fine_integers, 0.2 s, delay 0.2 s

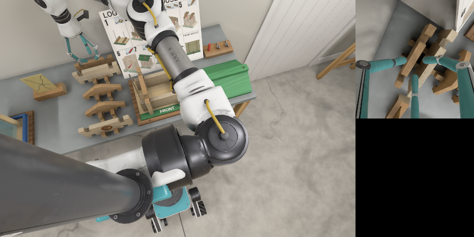R 642 122 116, -1 0 -100, -100 4 1, 40, tips 0 -26 199, 23 13 199, -22 13 199. Base. Camera -38 -97 792, 35 -9 -93, -32 -95 -3
64191,12173,11593,21746,-22591,-76,3965,0,-2619,19931,2262,1341,19941,-2247,1344,19914,0,0,0

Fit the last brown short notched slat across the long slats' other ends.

64292,12157,10993,21793,-22596,-41,4034,0,-2676,19904,2288,1358,19948,-2280,1353,19922,-4,14,2
